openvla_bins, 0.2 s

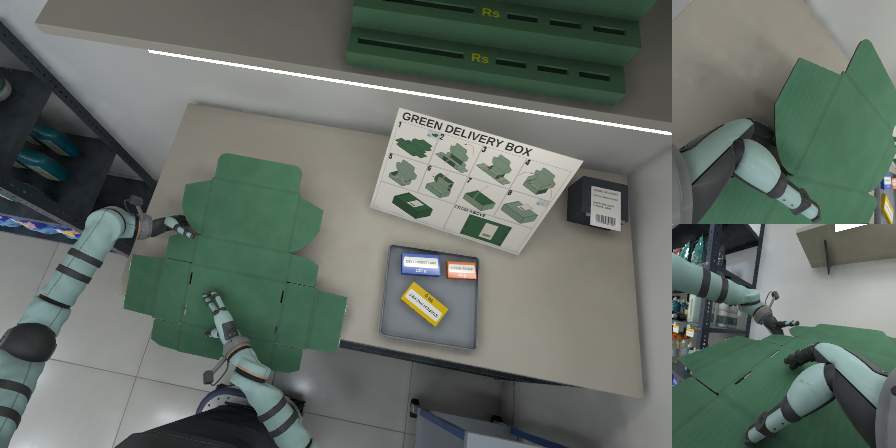R -323 229 976, -70 -8 71, 0 -99 -11, 81, tips 15 -11 103, 18 89 104, 4 91 105. L -353 16 997, 95 30 4, -5 27 -96, 81, tips 13 10 103, 18 -89 104, 4 -89 106. Base. Camera 1861, 1 -34 -94

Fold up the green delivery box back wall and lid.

129 127 128 110 125 131 255 128 129 128 128 128 128 128 127 128 140 135 124 140 135 131 255 128 128 128 128 128 128 128 128 128 128 128 128
